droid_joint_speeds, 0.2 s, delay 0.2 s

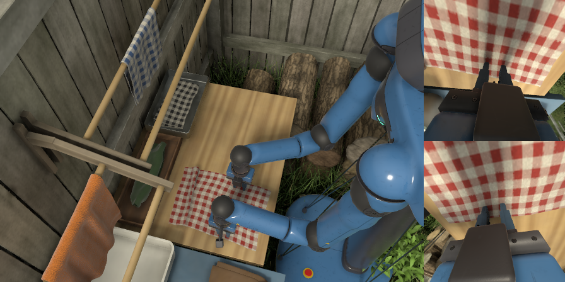R joints -34 15 90 0 -105 -52, 448 36 14, 0 0 -100, 100 -6 0, 27. L joints 3 5 103 0 -108 -96, 459 232 14, 0 0 -100, -100 6 0, 25. Torso joints 667. Base. Camera 301 699 1423, 19 -50 -85, -96 -28 -5

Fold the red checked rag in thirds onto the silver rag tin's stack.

[0.01, 0.02, -0.03, 0.00, 0.01, -0.01, 0.85, 0.00, 0.03, -0.04, 0.00, 0.01, 0.00, 0.85, 0.000, 0.000, 0.000, 0.00]
